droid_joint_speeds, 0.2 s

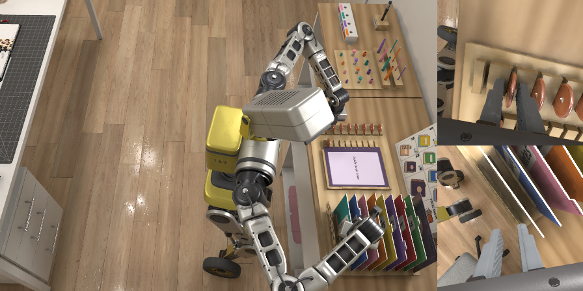R joints 108 64 -100 116 -74 82 -28, 395 -225 1047, 4 21 -98, 98 -19 0, 20. L joints 88 79 -117 121 -106 66 147, 318 343 844, 0 0 -100, 98 21 0, 17. Torso joints 436. Base. Camera 46 -707 2310, -10 50 -86, 98 22 1

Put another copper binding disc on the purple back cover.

[0.00, 0.00, 0.00, 0.00, 0.00, 0.00, 0.00, 0.82, 0.01, 0.01, 0.00, 0.01, 0.01, 0.01, -0.01, 1.00, 0.000, 0.000, 0.000, 0.00]
